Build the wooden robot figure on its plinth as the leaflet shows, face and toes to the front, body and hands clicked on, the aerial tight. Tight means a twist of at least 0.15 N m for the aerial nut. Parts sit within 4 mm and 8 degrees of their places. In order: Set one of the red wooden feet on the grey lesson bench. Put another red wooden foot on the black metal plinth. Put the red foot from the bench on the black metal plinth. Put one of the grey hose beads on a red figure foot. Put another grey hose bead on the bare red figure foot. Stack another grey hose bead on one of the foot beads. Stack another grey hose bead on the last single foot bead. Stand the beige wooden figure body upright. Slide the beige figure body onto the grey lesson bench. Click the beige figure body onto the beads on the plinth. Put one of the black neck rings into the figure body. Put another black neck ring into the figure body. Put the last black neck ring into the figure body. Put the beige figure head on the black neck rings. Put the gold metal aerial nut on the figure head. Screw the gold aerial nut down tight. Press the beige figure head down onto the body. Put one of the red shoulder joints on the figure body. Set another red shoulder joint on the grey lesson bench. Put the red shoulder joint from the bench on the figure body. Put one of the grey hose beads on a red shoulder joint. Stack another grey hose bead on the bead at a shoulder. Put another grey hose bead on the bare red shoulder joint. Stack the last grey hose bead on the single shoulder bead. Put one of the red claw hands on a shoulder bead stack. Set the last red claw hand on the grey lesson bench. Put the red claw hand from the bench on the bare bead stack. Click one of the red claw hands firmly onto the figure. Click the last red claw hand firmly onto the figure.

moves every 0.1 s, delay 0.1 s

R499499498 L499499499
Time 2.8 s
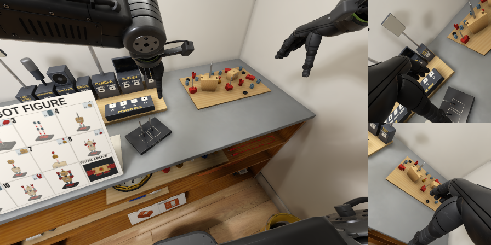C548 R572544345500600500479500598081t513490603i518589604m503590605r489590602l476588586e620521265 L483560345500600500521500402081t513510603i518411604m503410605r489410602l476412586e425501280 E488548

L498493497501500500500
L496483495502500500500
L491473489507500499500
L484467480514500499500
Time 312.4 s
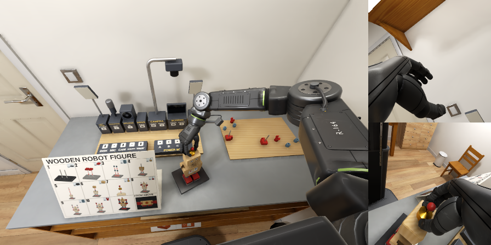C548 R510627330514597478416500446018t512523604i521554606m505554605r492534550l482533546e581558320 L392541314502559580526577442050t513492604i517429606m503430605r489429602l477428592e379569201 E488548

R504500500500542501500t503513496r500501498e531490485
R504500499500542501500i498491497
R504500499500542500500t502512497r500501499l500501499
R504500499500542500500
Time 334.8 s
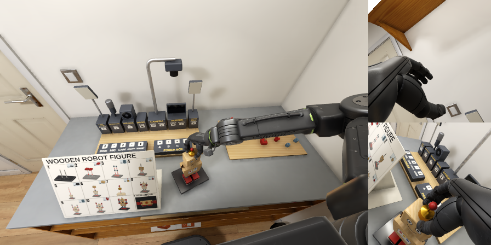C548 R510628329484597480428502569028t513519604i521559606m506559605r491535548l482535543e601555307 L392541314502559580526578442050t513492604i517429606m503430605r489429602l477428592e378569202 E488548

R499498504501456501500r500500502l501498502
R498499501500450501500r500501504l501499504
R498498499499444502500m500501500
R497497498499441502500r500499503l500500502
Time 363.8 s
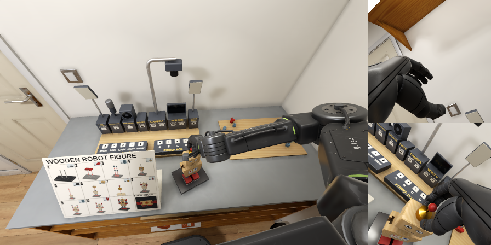C548 R510628330489599498478500598019t509523604i521556606m505555605r492536547l481535543e595567311 L392541314502559580526577442050t513492604i517429606m503430605r489429602l477428592e379569202 E488548

R501498499500463501500t501498500i500502500m500503500
R501499499500457501500t502495500i499504500m500505500r500500501l500499502e516476492
R501500499500455501500t502497500r500498505
R501500500500461501500t502498500r500499504l501498504
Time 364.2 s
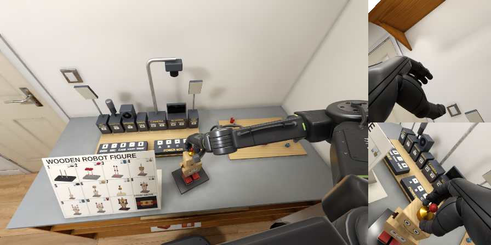C548 R510628329491599494445500584025t510521604i521558606m505559605r492536547l481535543e600562308 L392541314502559580526577442050t513492604i517429606m503430605r489429602l477428592e379569202 E488548

R500499501500469501500m500499500l500500503
R500499501500481501500t501500500m500499500r500500502l500500503
Rl500500502
R501499499r500500502
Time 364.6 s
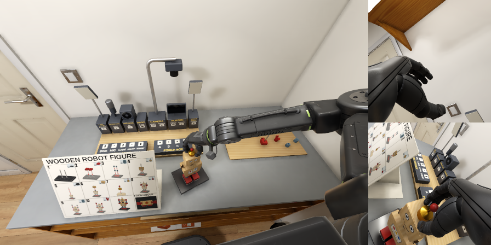C548 R510628330493599490418500557029t512519604i520560606m505560605r492535552l482534547e600555308 L392541314502559580526577442050t513492604i517429606m503430605r489429602l477428592e379569201 E488548

hold
Rr500500502l500500501
hold
Rt501504500i500493499m500495500r500499502l501499501
hold
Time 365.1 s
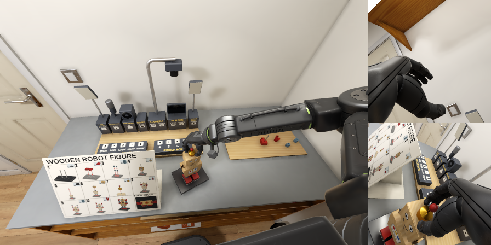C548 R510628330493599490416500554029t512519604i520560606m505560605r492534555l482534549e600554309 L392541314502559580526577442050t513492604i517429606m503430605r489429602l477428592e379569202 E488548

Rt501504500i500494500m500495500
Rt500499500i500501500m500495500
Rt500499500i500499500m500499500
Rt501515496i499492498m500494497r500500499l500500499
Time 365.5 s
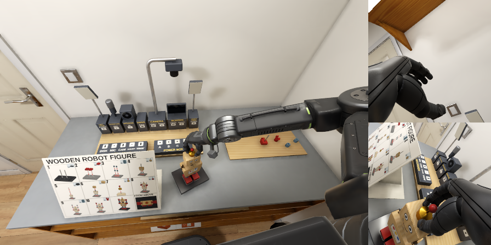C548 R510628330493599490416500554022t513520604i520556605m505554606r492533556l482533550e600554309 L392541314502559580526577442050t513492604i517429606m503430605r489429602l477428592e379569202 E488548

Rt503528490i498486495m499489494r500500497l500500498
Rt502525491i498488496m499490495
Rt502526489i498487495m499488494r500500497l501500498
Rt503526489m500487494l501500498
R501499499500502500500t503527489i498487495r500500498
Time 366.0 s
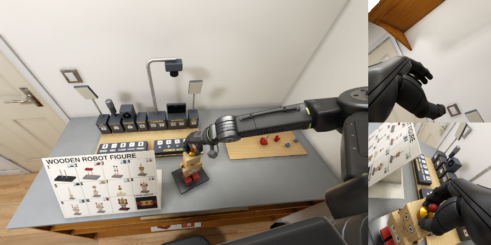C548 R510628330493599490416500555017t513524604i520553605m504554605r492533552l483533547e600554309 L392541314502559580526577442050t513492604i517429606m503430605r489429602l477428592e379569201 E488548

R501499498500505500500i498486495r500500498l500500498
R501500498500510500500t503528488m499486494r500500498l500500498
R500501498500514500500t503529487r500500498
R500501498500518500500i497485494m499485493r500501498l500501498
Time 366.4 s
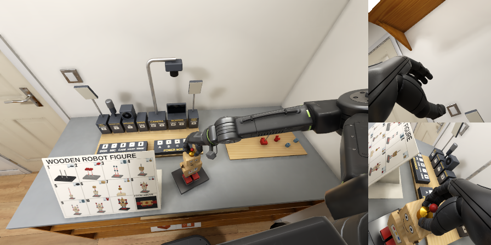C548 R510628329493599490420500560017t512524604i521553605m505554605r492533550l483533545e601555308 L392541314502559580526577442050t513492604i517429606m503430605r489429602l477428592e379569201 E488548

R501501499500520500500t505530486
R501500499500521500500t506533483i496484493m500482491
R501500499500521500500t508535482i496483493m500481490r499501499l500501499
R501500499500521500500m500480490
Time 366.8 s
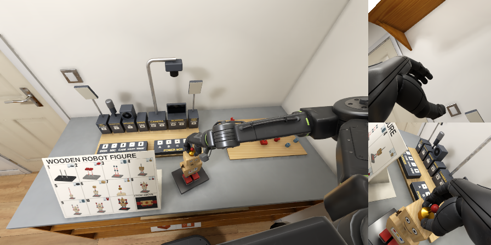C548 R510628330491599492435500576016t508525603i520552604m505555605r492534548l482534543e601560308 L392541314502559580526577442050t513492604i517429606m503430605r489429602l477428592e379569202 E488548

R501500499500521500500t512534482
R501500499500520500500i498484493r500501499l500501500
R501500499501516500500
R501500499501512500500t516534482m496479490r500501499
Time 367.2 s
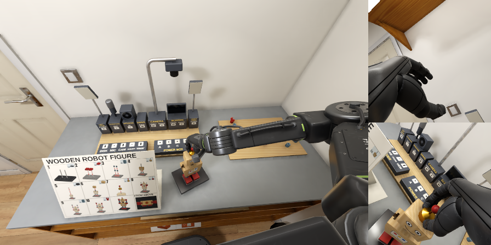C548 R510628330489599494454500589015t505525603i519551604m509555605r492535547l482535543e599564308 L392541314502559580526577442050t513492604i517429606m503430605r489429602l477428592e379569202 E488548

Re496502503
R501500499t517535481i498486494m498478489
Rt515534482m504482491
Ri497484493
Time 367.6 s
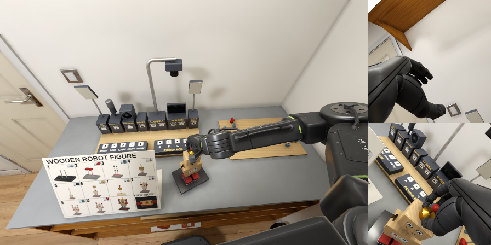C548 R510628330489599496461499592014t509526603i521552604m501554605r492536547l482535543e597565309 L392541314502559580526577442050t513492604i517429606m503430605r489429602l477428592e379569202 E488548

Rt512533482i495482492m502481490
Rt509526489i496486495m501485493
Rt503510497i499494498m500494498
Rt498500499i502498499m498501500
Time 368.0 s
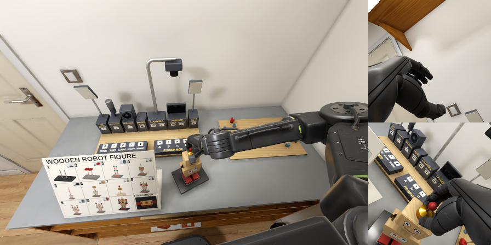C548 R510628330489599496461499592016t513525603i520555605m504553605r492536547l482535543e597565309 L392541314502559580526577442050t513492604i517429606m503430605r489429602l477428592e379569202 E488548

Rt498499499i501499499m499504500
Rt498499500i501499500m499504501
Rt499499500i500501500m499504501
Rt500495500i500504500m499506500r500499501l500499501
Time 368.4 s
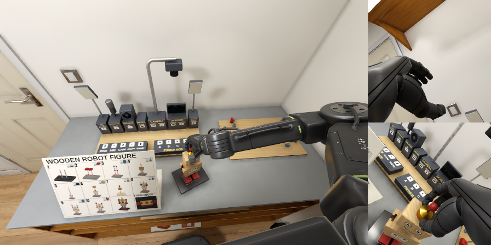C548 R510628329489599496461499592021t510523603i522556605m503556605r492536547l482535543e597565309 L392541314502559580526577442050t513492604i517429606m503430605r489429602l477428592e379569202 E488548

Rt502495501i499505500m501504500r500498503l500500502
Ri498503500m502502500r500499505l500499503
Rr500499503l501498503
Rm502500500r500500502l501498504
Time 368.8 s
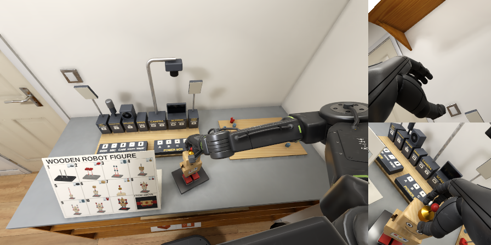C548 R510628329489599496461499592030t512518604i521560605m504561605r492534551l482534545e597565309 L392541314502559580526577442050t513492604i517429606m503430605r489429602l477428592e379569202 E488548

Rr500500502
Ri500501500l500500503
Rr500500502
Rr500500502
hold
Rr500500501
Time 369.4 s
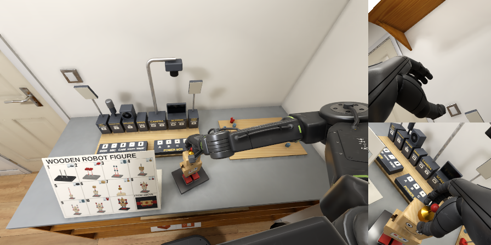C548 R510628330489599496461499592031t512517604i520561605m505561605r492534554l482533550e597565309 L392541314502559580526577442050t513492604i517429606m503430605r489429602l477428592e379569202 E488548

Rr500500501
hold
R501499499t501503500i499499500m500498500
R503498500500499500500t501509499i499496500m500496499r500500499l500500499
R503498500500490500500t501500500i500499500m500499500r500499500l501500500
R502498500499475500500m500501500r500500501l500500501
R501499499499461500500r500500501l500500501e511479495
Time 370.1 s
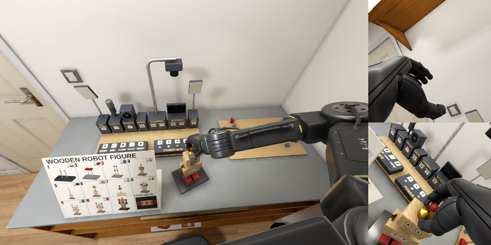C548 R510628330489599496459500591023t513522604i520559605m505558605r492534555l482533549e598564309 L392541314502559580526577442050t513492604i517429606m503430605r489429602l477428592e379569202 E488548

R501499499499452500500
R501499500500458501500m500501500
R500498501501473502500
hold
